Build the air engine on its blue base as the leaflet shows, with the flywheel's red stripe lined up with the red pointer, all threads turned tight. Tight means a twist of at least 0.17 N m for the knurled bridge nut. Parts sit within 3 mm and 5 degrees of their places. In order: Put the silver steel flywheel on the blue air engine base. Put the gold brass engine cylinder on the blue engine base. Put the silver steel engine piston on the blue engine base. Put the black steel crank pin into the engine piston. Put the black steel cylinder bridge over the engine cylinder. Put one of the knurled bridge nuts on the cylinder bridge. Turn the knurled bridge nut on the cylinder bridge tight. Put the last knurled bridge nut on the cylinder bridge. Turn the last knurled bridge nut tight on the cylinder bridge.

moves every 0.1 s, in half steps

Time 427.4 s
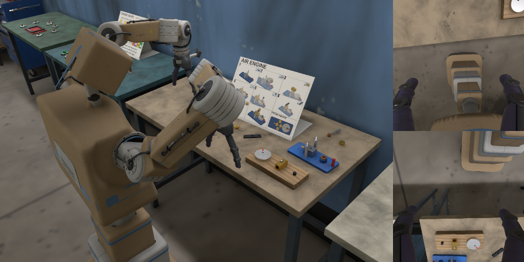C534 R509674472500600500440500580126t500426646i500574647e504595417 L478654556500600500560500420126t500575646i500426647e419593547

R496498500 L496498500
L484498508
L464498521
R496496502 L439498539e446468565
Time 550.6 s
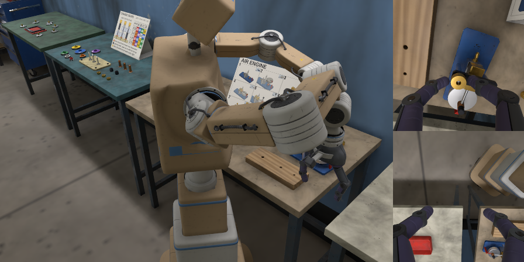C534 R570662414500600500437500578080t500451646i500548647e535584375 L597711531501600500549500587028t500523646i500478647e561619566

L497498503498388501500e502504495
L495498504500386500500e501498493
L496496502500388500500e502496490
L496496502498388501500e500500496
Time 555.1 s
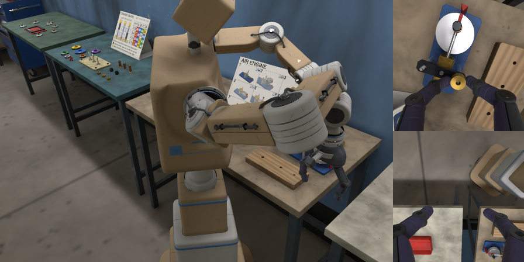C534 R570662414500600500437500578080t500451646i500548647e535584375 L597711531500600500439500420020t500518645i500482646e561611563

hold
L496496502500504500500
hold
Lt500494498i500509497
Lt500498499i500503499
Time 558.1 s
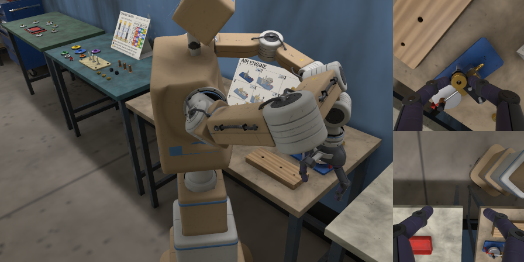C534 R570662414500600500437500578080t500451646i500548647e535584375 L597711531500600500497500600028t500523646i500478646e561620566

L497498503498384501500e502500495
L496498502500386500500
L496496502500386500500e499504494
L495498503500388500500e499498494
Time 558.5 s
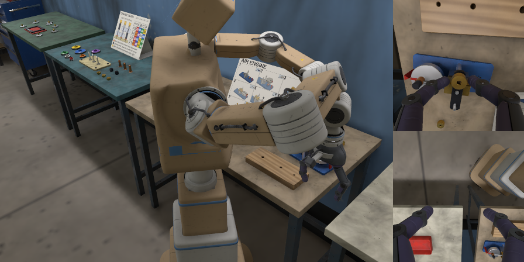C534 R570662414500600500437500578080t500451646i500548647e535584375 L597711531500600500422500562028t500523646i500478646e561620566

L496498502500390500500
L496498502498394501500
L497498503498434501500
L497496503500476500500
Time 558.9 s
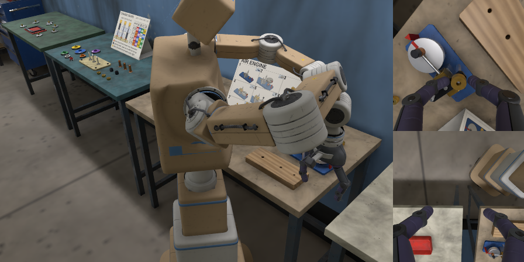C534 R570662414500600500437500578080t500451646i500548647e535584375 L597711531500600500400500498028t500523646i500478646e561623566

hold
hold
Lt500496500i500505500
hold
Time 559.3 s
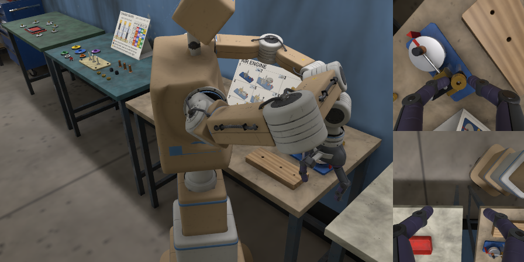C534 R570662414500600500437500578080t500451646i500548647e535584375 L597711531500600500400500496027t500522646i500479647e561623566

L497498503i500505500
Lt500501500i500501499
Lt500487495i500520492
Lt500474488i500536480
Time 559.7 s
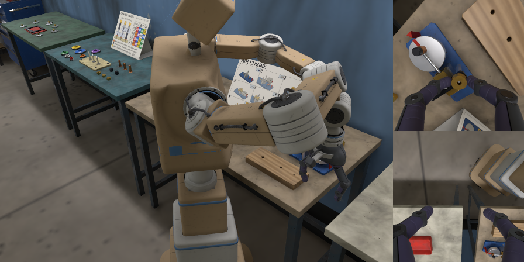C534 R570662414500600500437500578080t500451646i500548647e535584375 L597711531500600500400500496020t500519645i500483646e561623566

L495498503500508500500t500466481i500545469
L495496503500542500500
L496496502499580498500i500545469e502480495
L497496503499596498500t500473486i500540476
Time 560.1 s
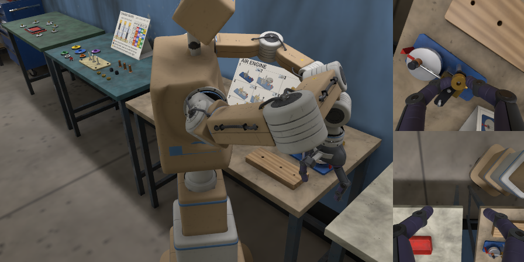C534 R570662414500600500437500578080t500451646i500548647e535584375 L597711531500600500407501536017t500517645i500484646e561621566

L497496503500600500500t500474487i500538477
L497496503500600500500t500471485i500542473
L497496503500602500500t500468482i500545469
L497496503500602500500e500476485
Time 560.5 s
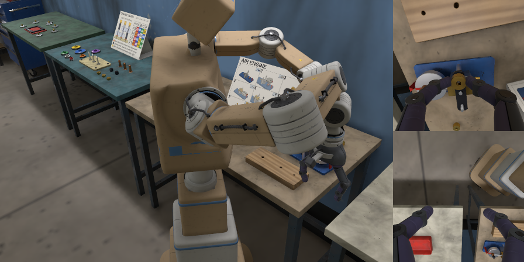C534 R570662414500600500437500578080t500451646i500548647e535584375 L596711531500600500457500590017t500517645i500484646e561617565

L496496502502602499500
L496496502499600498500
L497496503499602498500
L499496503500600500500e500500491
